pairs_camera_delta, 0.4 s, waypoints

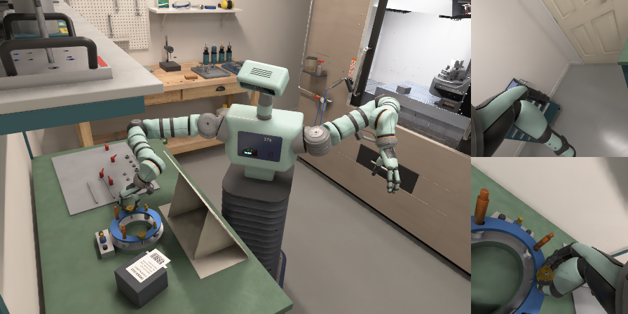R -403 196 1229, -4 87 49, -100 0 -8, 22, tips 12 22 104, 20 57 106, 5 57 105. L 485 81 1060, -4 87 50, -19 -50 85, 81, tips 13 10 103, 18 -89 104, 3 -90 105. Base. Camera 882, 5 -86 -50

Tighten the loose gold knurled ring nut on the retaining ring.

R: position x=+1 y=+0 z=+0 rotation rx=+0.3 ry=-5.6 rz=-3.3 grip=+2 thumb thumb_x=+0 thumb_y=-2 thumb_z=+0 index index_x=+0 index_y=+2 index_z=+0 middle middle_x=+0 middle_y=+1 middle_z=+0 | L: position x=+0 y=+0 z=+0 | base forward=+0 left=+0 turn_left=+0.0
